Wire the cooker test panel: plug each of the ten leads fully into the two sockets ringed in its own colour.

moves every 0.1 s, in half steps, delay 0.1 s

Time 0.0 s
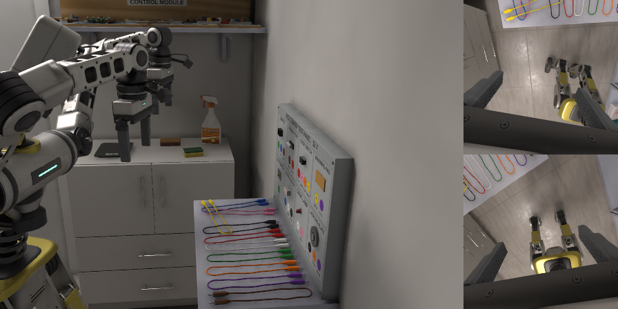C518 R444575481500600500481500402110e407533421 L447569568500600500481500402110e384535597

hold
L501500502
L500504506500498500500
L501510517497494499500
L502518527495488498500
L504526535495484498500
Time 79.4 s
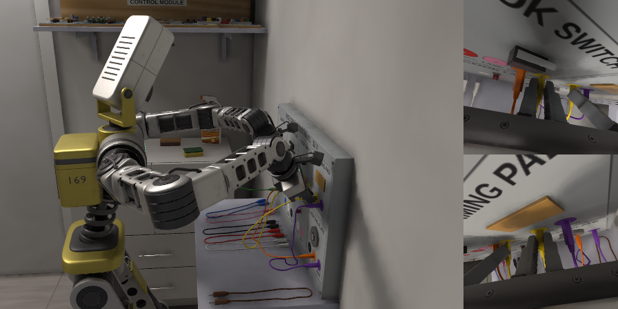C518 R551609492556573539508542410012e473576417 L550608511560574470507458410011e484580590

L541498509
L536496509
hold
hold
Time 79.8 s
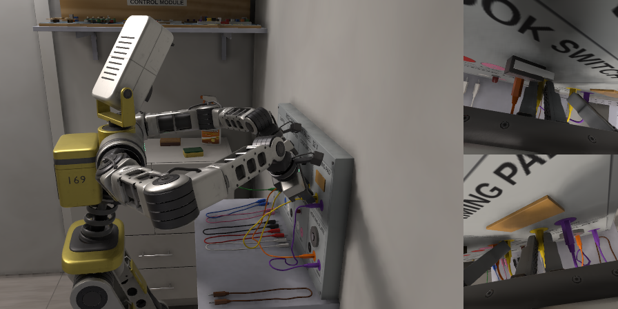C518 R551609492557573539508542410012e473576417 L551608511559575470508458410011e484580589

hold
L531496507
L522496506
L513498505
L504498505
L500498504
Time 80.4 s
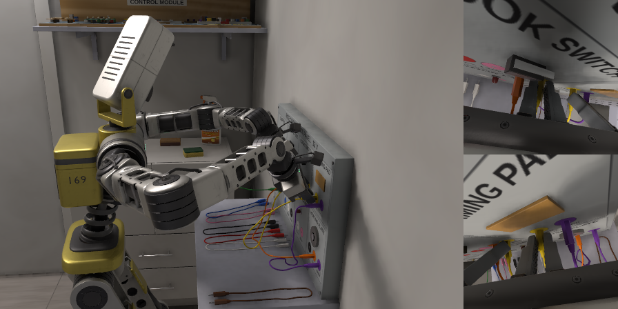C518 R551609492556573539508542410012e473576416 L551608511560574470508458410011e485580590

hold
L499498503
hold
hold
R502498499499500498510 L499498503500500500510
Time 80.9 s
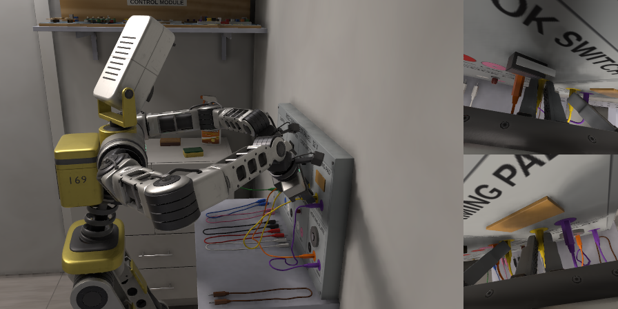C518 R551609492556573540509542410012e473576416 L551608511562573470507457410011e484581590

R502498499499500498509 L497498503500500500509
hold
hold
R487494495e490494496 L491490504
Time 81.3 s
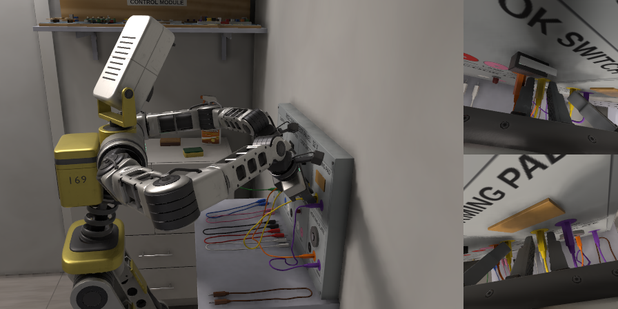C518 R552609492557572539509542410021e473576416 L551608511562573470507457410020e484581591

R468478485 L469476508
R443466482497500503500 L452466515503500501500
R417468488495498509500 L448468521507500501500e492468527
R404476498490496513500 L455478523510500503500
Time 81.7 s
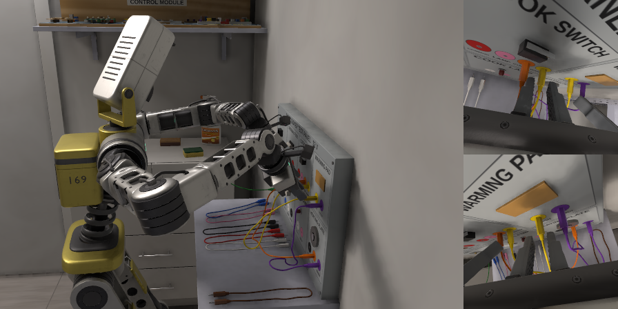C518 R543604489555574538508541409021e468577414 L543603514562573471507458409020e484578595

R396486506486494514500 L462488524512500504500
R394492511485494515500 L467494524512500504500
R394494511485494517500 L469494524514500503500
R395500513483494518486 L468496526514500503500
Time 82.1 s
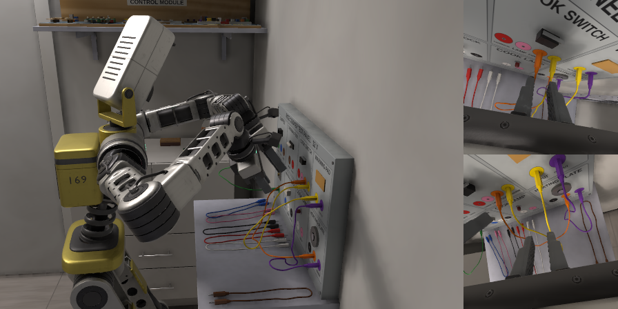C518 R520600490546582533508533406021e464578411 L535600519560577478508467406020e482573599

R397512518482494520500 L468502533514500503500
R412536527482494520500e518464517 L473510544514500503500
R437564537484494519500e528458525 L476520553514500503500
R463584541486496519500 L482526557514500503500
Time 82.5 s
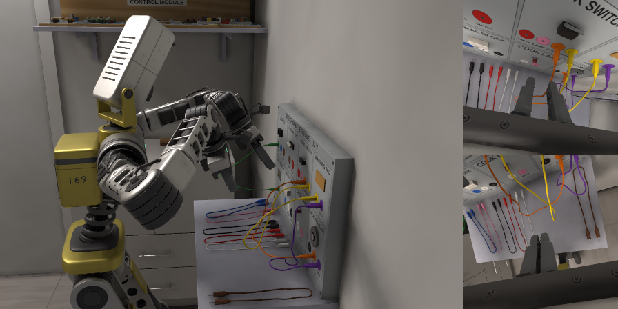C518 R500606495534591524509522403003e465573413 L529601527559580487508477403020e481570603

R485592543487498516500 L489530557512500502500
R493594542489498515500 L493532557509500501500e487504542
R493594542491498515500 L492532555509500501500e486506540
R495592541490498513500 L493538552510498503500
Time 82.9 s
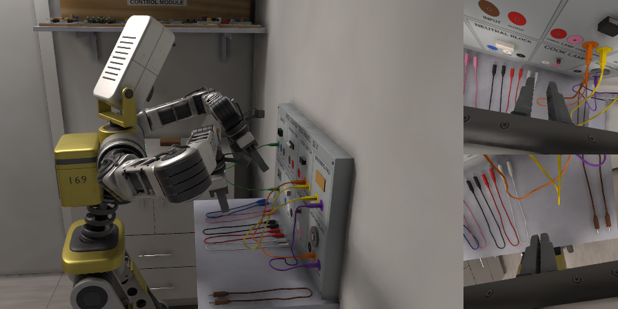C518 R496626504522596515508514401003e477566423 L526608540559581493508485401020e478572612

R497590540489498511500 L498556553512496502500
R498574533490498508500e559502571 L506574545512496502500
R498546520492498506500 L514588529507494501500
R497522510494498500500 L519596514507492501500
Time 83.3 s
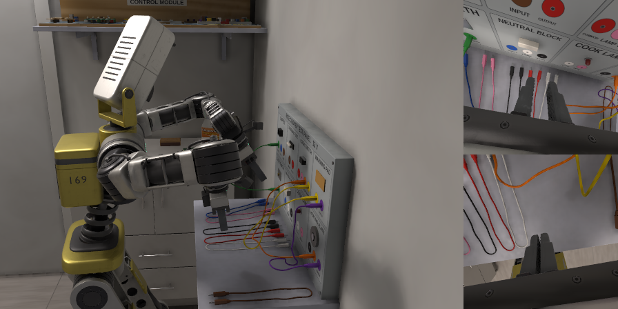C518 R496643512514599507509506401003e492565438 L526621550558582501511493401020e477577619

R500508504495500498500 L521600504507492501500
L523600499504492500500e515546472
R500498500497500497500 L524600501504490500500
R500498500495500498500 L522588500504492500500
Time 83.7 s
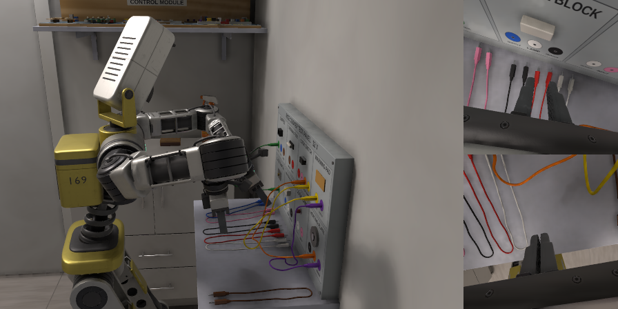C518 R495645513515599504509503400003e496565444 L531644551557582508518498402020e479587616

R500500500 L517572499502494499500
R500500500497500499500 L512548502502496499500
L504520500
R500500500
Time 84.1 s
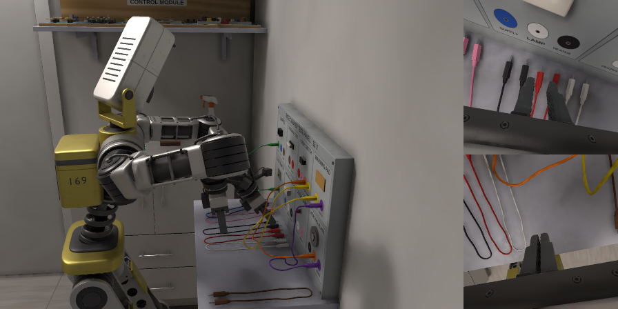C518 R495645513516599501509500400003e496565446 L534657551556582513522500402020e481596611

hold
hold
hold
L508522503e500506496
L518542506e500516494
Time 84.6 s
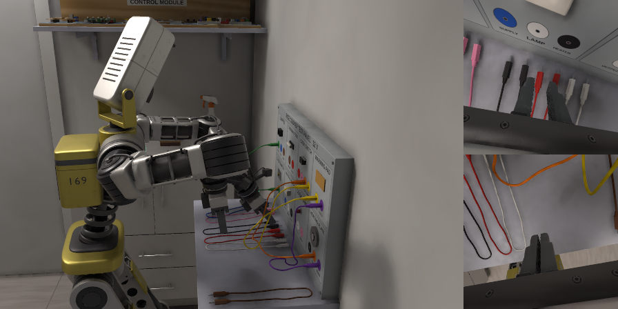C518 R495645513516599501509500400003e496564446 L535657551556582512522500402020e481596611

L517546504e500520494
L510538503
L505520502
hold
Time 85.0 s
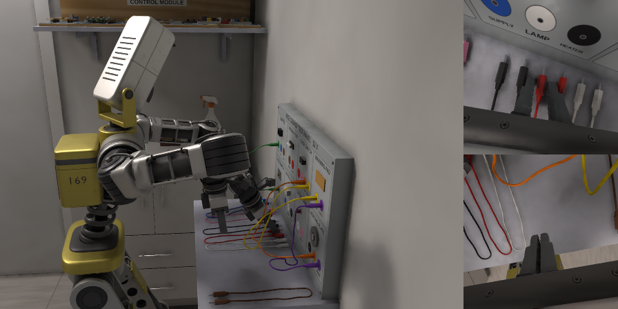C518 R495645513516599501509500400003e496564446 L538666553556582513522500402020e481600610

L500502500500500500480
hold
hold
hold
R501500502 L498498501
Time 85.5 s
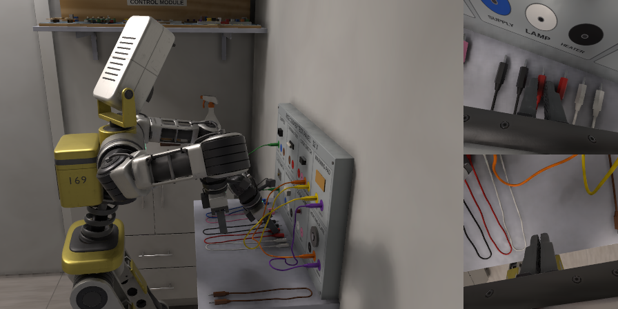C518 R495645513516599501509500400003e496564446 L538667553556582513522500402011e481601610

R500500511 L490480508
R500500526501500497500 L484460519498502501500
R499500556 L478456546498508501500
R498500585500500496500 L475460571500512500500e466464581
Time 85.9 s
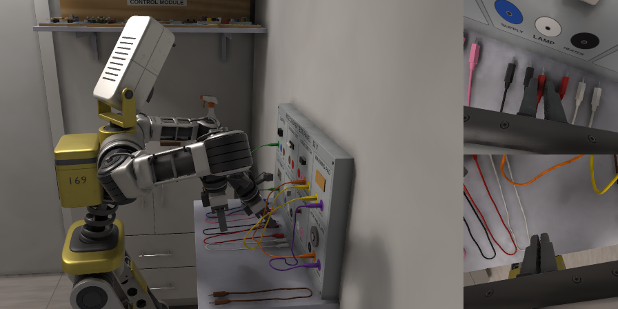C518 R496645517517598502509500400003e498564449 L535661556556582511520499402011e480598613

R502502601501500493500 L473462582500514500500e456460587
R514504598502500488500e518494607 L472462580500512500500
R545514572502500484500e511500580 L480472558501510502500
R578522548504500477500 L490484532
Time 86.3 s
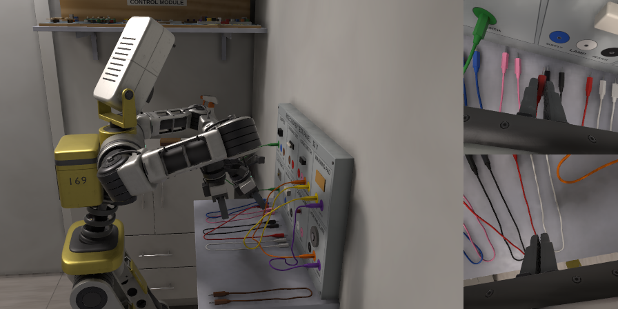C518 R498646538524597502509500400003e504563471 L529653573557582506511499401011e470591632

R599530524504500472500 L496496512502502499500
R607530512503500471500 L499498503
R609528507503500471500
R606528506503500471517
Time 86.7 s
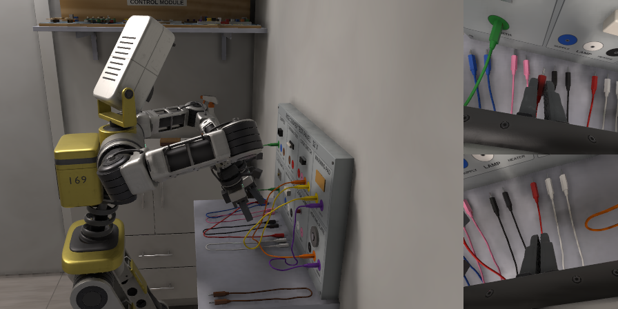C518 R519652543542590504509500400003e505566479 L528651575557582505509500400011e467589636

R590526504503500475500
R569518504503500481500
R539510499502500488500
R512504497
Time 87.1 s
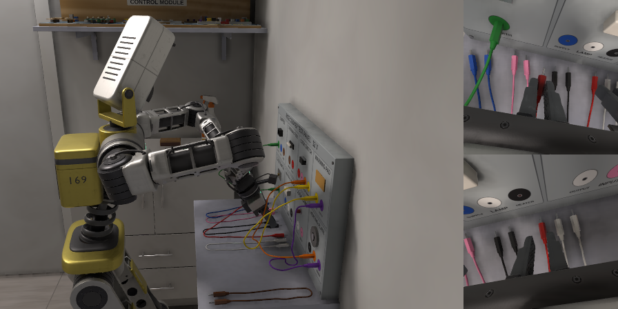C518 R536657545556582505509500400020e507572481 L528651575557582505509500400011e467589636

hold
hold
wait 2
R510522498
R517542499
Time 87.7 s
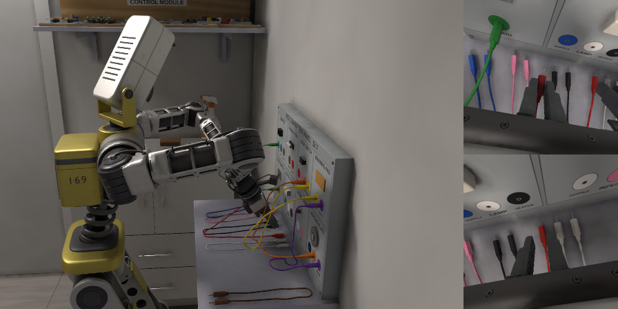C518 R537657544557582505509500400020e507572481 L528652575557582505509500400011e467589636

R517548499e504526516
R511538500
R504520500
R502506499
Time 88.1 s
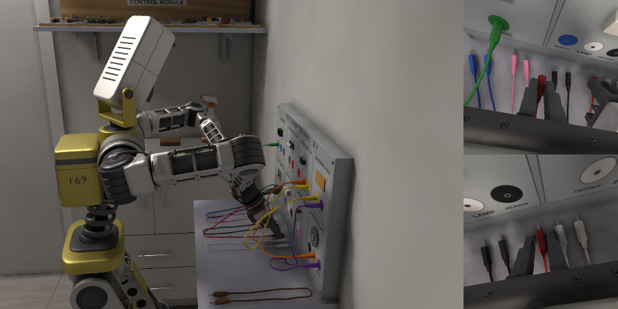C518 R540666544557582505509500400020e508578484 L528652575557582505509500400011e467589636

hold
R500502500498500501480
hold
hold
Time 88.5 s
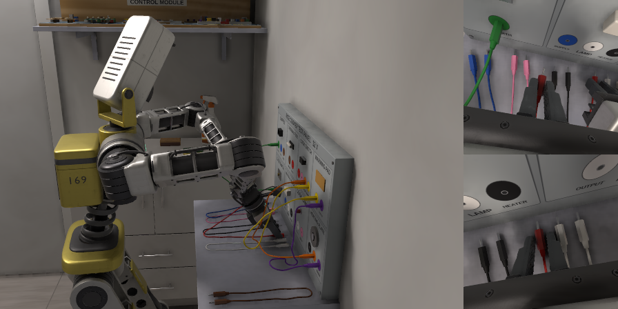C518 R540667544557582505509500400018e508578484 L528651575557582505509500400011e467589636

hold
R500498500
R488476498
R476450499
R461428499502500499500 L498496501
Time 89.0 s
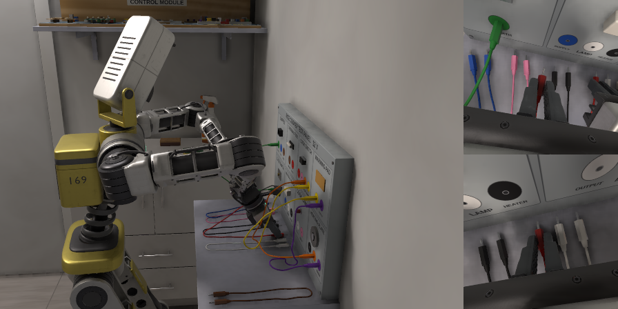C518 R539665544557582505509500400012e508577484 L529652575557582505509500400011e467589636

R452418498 L496494502498500501500
R460408497503500501500 L491484499496500500500
R471402497505500502500 L486474497494500500500
R480398498507500501500 L484470498491500499500
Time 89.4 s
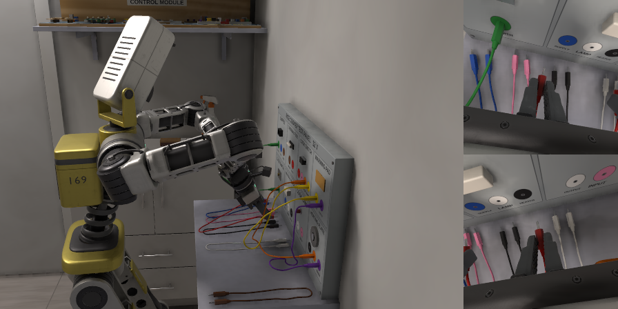C518 R530647544557582506509502400012e505565479 L528650575557582504509498400011e466588637

R484398498509500501500 L484466498491500499500
R488398496511500500500e470450458 L484460493491500499500
R489400494513500501500e470456452 L486452486487500499500
R494404490518500501500e471470439 L492434471480500499500
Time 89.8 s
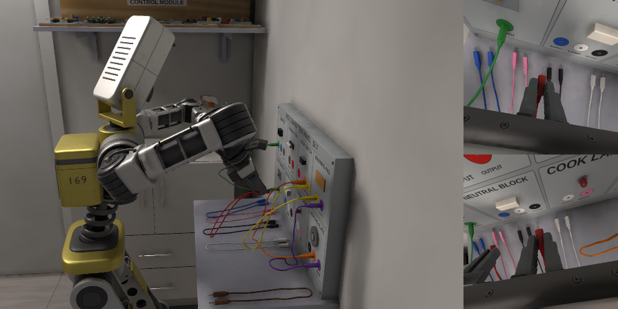C518 R526625543557582512509508401012e499554469 L524642575558582498509492401011e463586640

R501410482522500502500e470486428 L500420459476500499500
R506420478527500502500e473500423 L507412449475500497500
R510434477528500504500e477510427 L511412443472500496500
R521452476525500503500e481518437 L515418442475500497500
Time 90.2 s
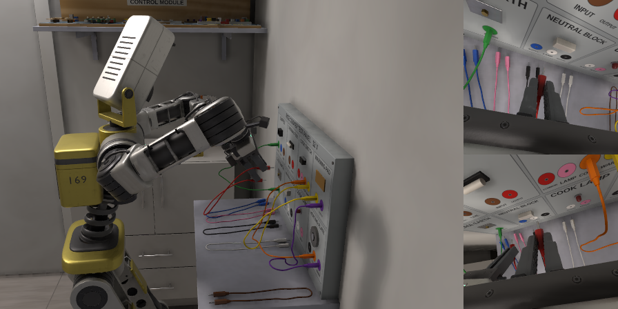C518 R526605540556579526509525404012e493550454 L524626566559579485509475404011e462580641

R532472478522500502500 L520432444478500498500
R541506483516500502500 L534452456484500498500
R544538491509500501500 L544472471488500498500
R539554499504500500500 L547488489
